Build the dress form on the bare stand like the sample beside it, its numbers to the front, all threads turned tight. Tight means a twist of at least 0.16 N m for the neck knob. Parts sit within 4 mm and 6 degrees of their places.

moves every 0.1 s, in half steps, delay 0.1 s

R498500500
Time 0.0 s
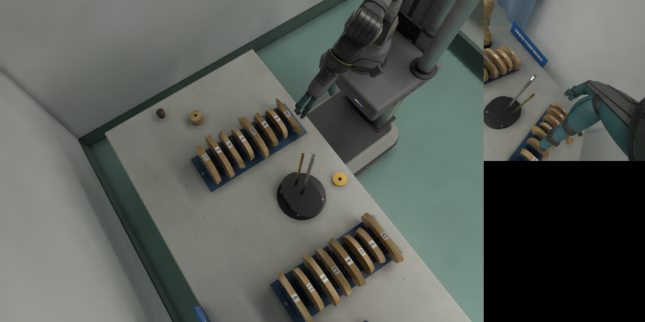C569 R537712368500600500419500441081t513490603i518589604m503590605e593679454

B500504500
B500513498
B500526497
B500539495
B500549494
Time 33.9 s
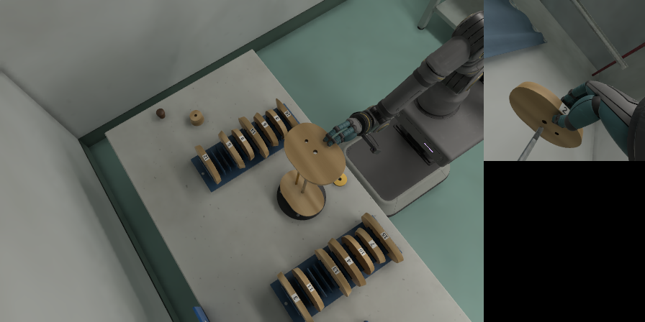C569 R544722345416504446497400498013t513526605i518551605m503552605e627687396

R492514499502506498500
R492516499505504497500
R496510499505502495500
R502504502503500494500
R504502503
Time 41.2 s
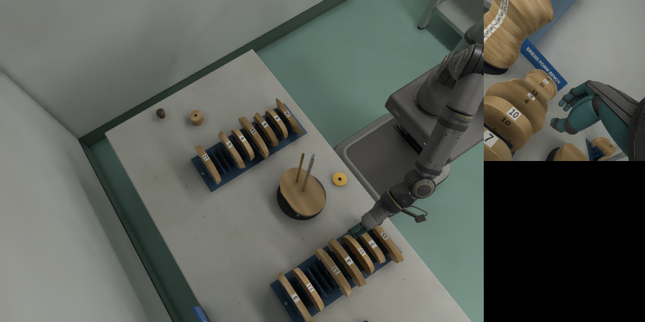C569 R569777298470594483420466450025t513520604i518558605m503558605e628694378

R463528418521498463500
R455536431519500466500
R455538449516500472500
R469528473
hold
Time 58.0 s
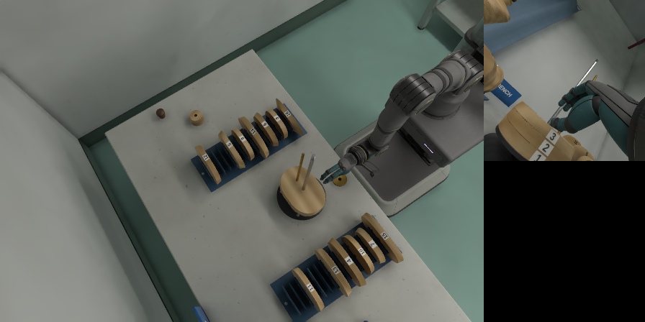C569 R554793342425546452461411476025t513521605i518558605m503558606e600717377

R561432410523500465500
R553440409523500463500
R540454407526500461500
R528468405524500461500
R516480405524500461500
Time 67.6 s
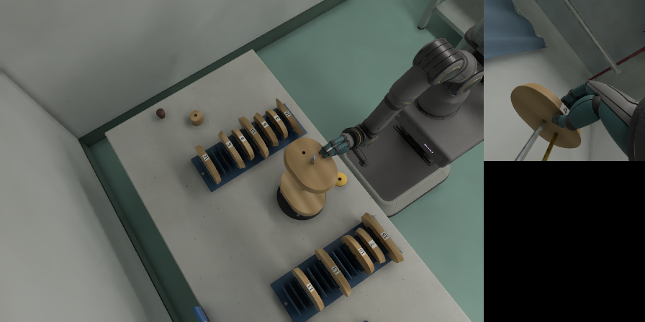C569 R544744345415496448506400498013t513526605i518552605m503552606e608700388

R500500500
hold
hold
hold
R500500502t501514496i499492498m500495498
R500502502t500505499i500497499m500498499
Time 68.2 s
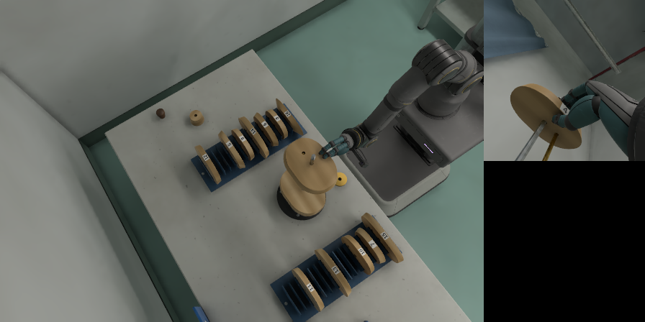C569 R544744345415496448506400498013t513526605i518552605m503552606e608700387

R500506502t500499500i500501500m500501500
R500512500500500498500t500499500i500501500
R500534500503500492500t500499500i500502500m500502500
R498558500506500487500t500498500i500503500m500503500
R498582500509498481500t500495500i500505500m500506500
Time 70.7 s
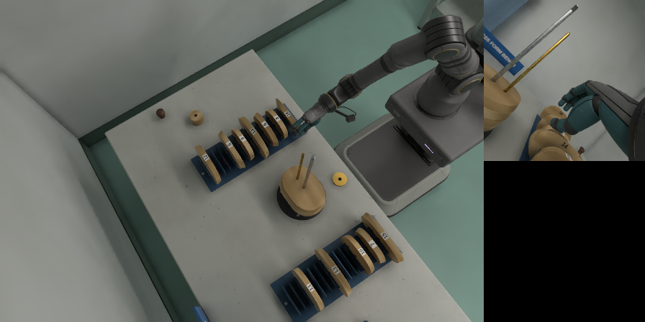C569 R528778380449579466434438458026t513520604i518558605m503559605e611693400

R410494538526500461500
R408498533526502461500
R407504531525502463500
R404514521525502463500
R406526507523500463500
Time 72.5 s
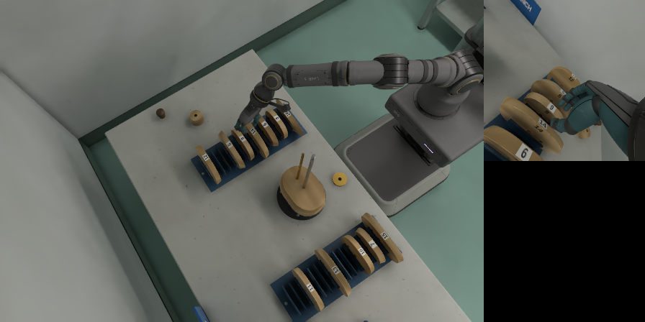C569 R491785389500600500416500446026t513520604i518558605m503559605e588723397

hold
hold
B501500500
B510500500
B525500500
B540500500
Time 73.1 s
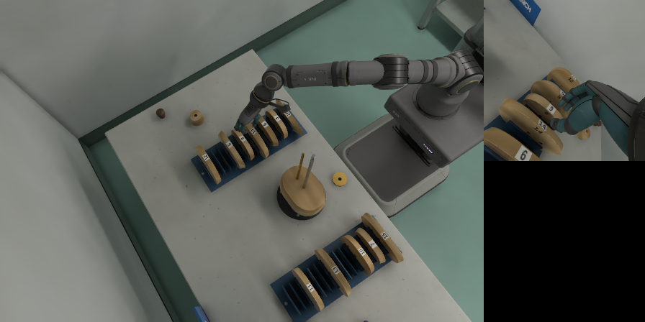C569 R490785388500600500416500446026t513520604i518558605m503559605e587723396

B546500500
B540500500
B526500500
hold
R503494505
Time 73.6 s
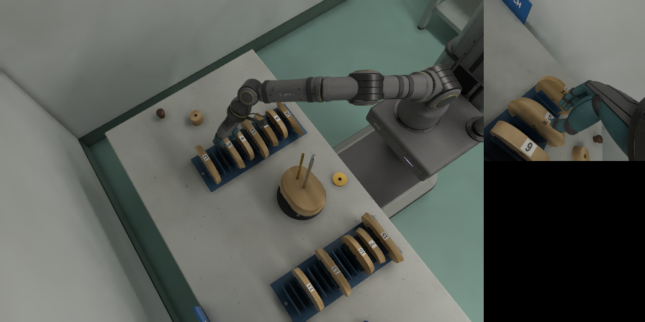C569 R473786377500600500416500446026t513520604i518558605m503559605e571723386

hold
hold
hold
hold
hold
R498518500
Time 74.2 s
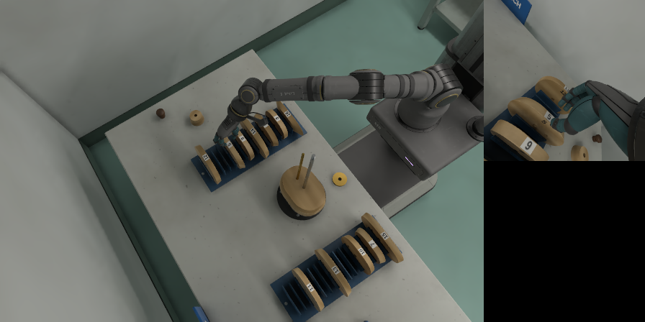C569 R474785378500600500416500446026t513520604i518558605m503559605e571723386

R496536499
R496546501
R498542500
R500540500
R500536500
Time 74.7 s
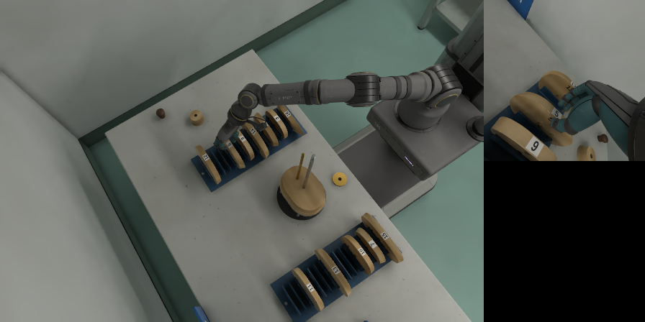C569 R474793377500600500416500446026t513520604i518558605m503559605e569726386

R500526500
R500510500
hold
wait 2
R500500500t500502500i500497500m500498500
Rt500504500i500495500m500496500
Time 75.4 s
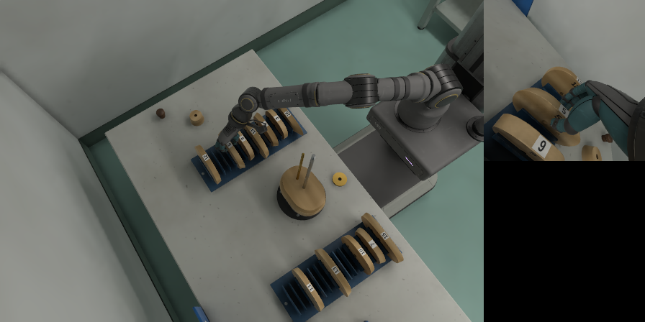C569 R474798378500600500416500446026t513520604i518558605m503559605e569729386

R500502500
Rt499503500i500495500m500496500
Rt499503500i500495500m500496500
Rt500498500i500495500m500496500
Ri500500499m500496500
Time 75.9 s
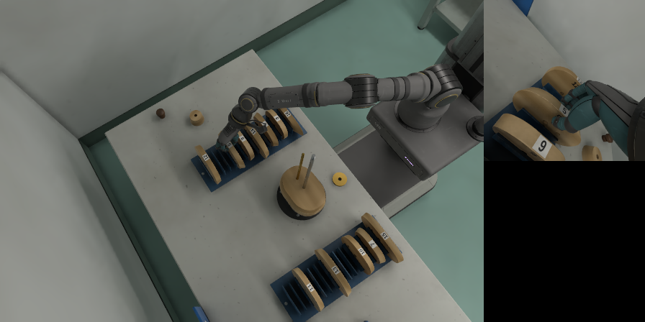C569 R474798377500600500416500446017t513524604i518552606m503554605e569729386

Rm500496500
R502496500m500495500
R502490500t500502500i499500500m501500500
R500468500t500509498i499495499m500499499
R500442500t501516497i499491498m500497498
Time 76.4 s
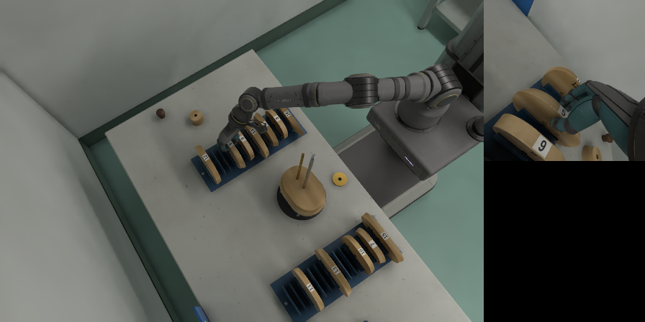C569 R474797377500600500416500446018t513521604i518552605m503549606e569728386

R500414500t501518495i500489496m500494497
R500396500t502516495
R500388502t502516495i499488496m501492497
R500388500i499489496
R500400500
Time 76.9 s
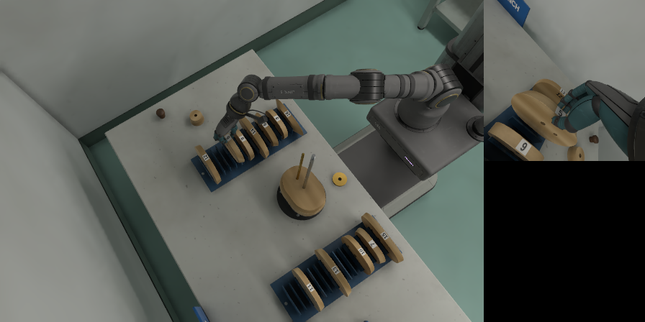C569 R474779377500600500416500446013t513524604i518550605m503550605e571722386

R500418500t501517495
R500448500
hold
hold
hold
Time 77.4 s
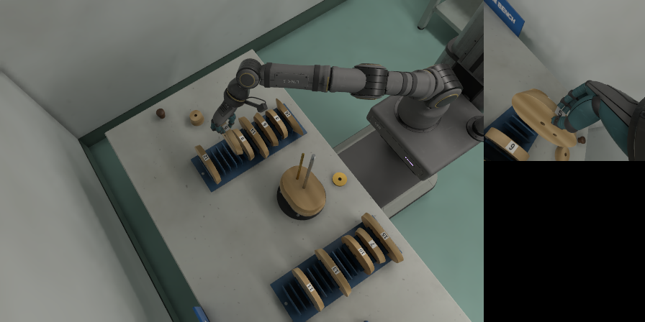C569 R474763377500600500416500446013t513524604i518549605m504549605e572719387

hold
hold
B495500500
B483500500
R504496503 B468499500
B457499500
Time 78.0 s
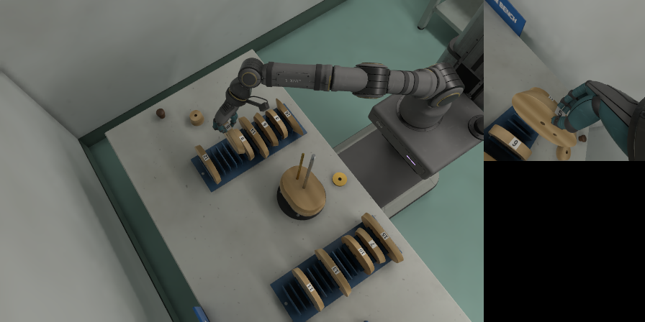C569 R477764379500600500416501446013t513524604i518549605m504549605e574719389

B457499500
B466499500
B483499500
hold
hold
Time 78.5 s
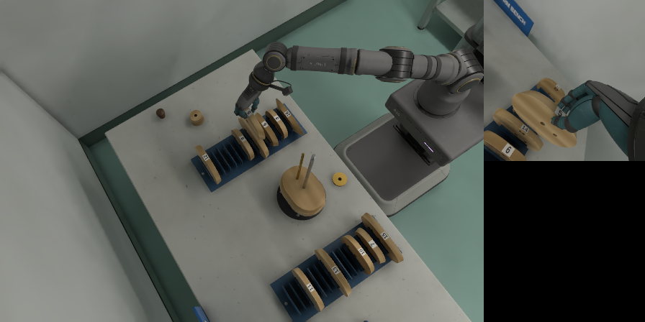C569 R491762390500600500416500446013t513524604i518549605m504549605e589719399

hold
hold
hold
hold
R510484501492500511500
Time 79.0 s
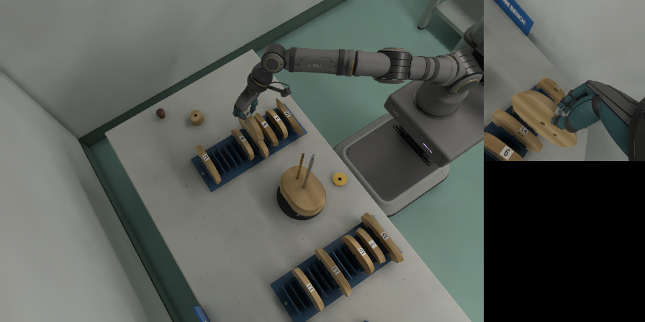C569 R490763389500600500416500446013t513524604i518549605m504549605e588719399

R522470501487500522500
R535456499479500531500
R540454500479500535500
R540454500477500537500
R540456500477500535500
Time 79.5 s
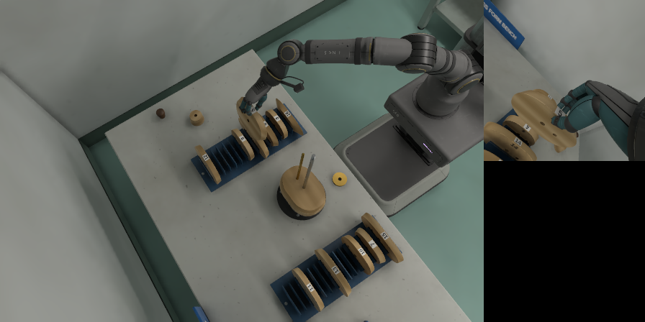C569 R495755388480597487418476448013t513524604i518549605m504549605e599704397

R540456500477500535500
R540456502477500535500
R538456499477500537500
R539456497477500537500
R540456491477500537500
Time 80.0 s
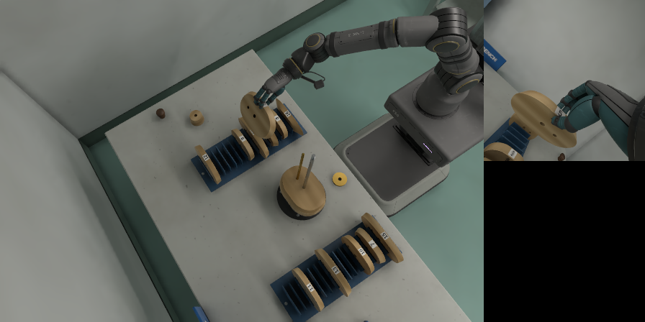C569 R504745388453583470430445455013t513524604i518549605m504549605e613692404

R540456490477500537500
R541456484477500537500
R541456480477500537500
R544454472476498539500
R547454464476498539500
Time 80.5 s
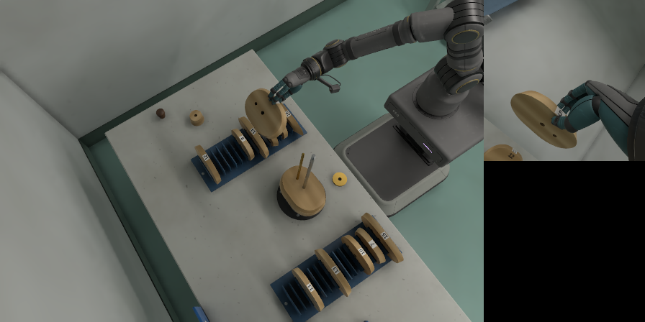C569 R513734384432559457450419468013t513524604i518549605m504549605e622687406

R551456453477500537500
R554456445477500537500
R555456437477500537500
R558458433477500537500t502517494
R562464420477500535500
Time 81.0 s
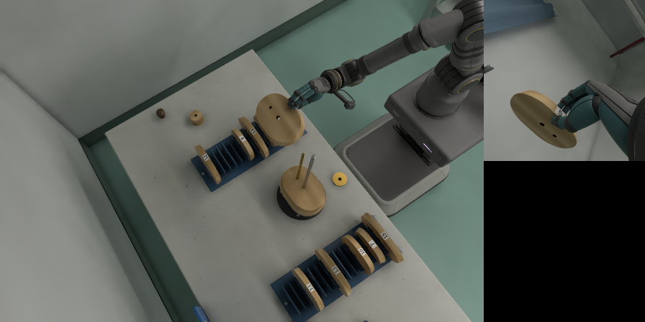C569 R525723372419528449477404485013t513524604i518549605m504549605e627685406

R568474409480498529500
R569490399487498522500
R567504398492498515500
R552518417495500509500
R537528441
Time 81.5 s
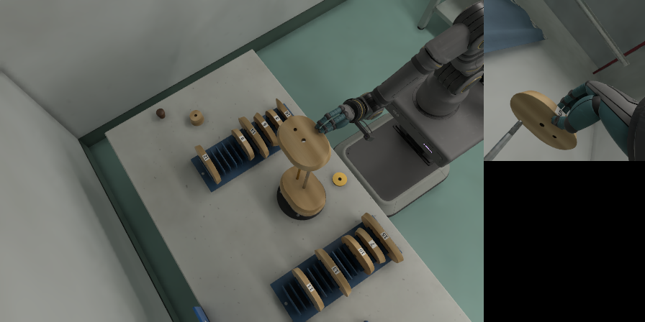C569 R540719351416505446496400497013t514524604i518549605m504549605e628685401

R516522470
R506510487
hold
hold
hold
